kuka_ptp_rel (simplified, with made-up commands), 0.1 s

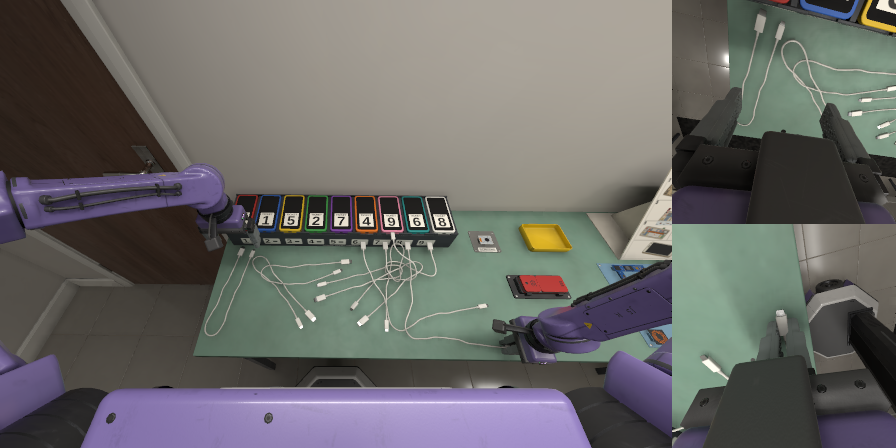R joints 130 45 -30 123 11 7 26, 236 -453 812, 0 0 -100, -100 7 0, 11. L joints 122 53 41 113 -59 -74 70, 461 258 978, 0 0 -100, 0 -100 0, 94. Torso joints 837. Base. Head 0 55. Camera 122 0 1542, 57 0 -82, 0 -100 0

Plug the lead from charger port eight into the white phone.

R: PTP_REL {A1 1.24, A2 -0.66, A3 -0.89, A4 0.76, A5 0.14, A6 -0.38, A7 0.15}
R: GRIP(0.0)
L: PTP_REL {A1 0.02, A2 0.05, A3 -0.01, A4 0.03, A5 -0.02, A6 0.00, A7 -0.01}
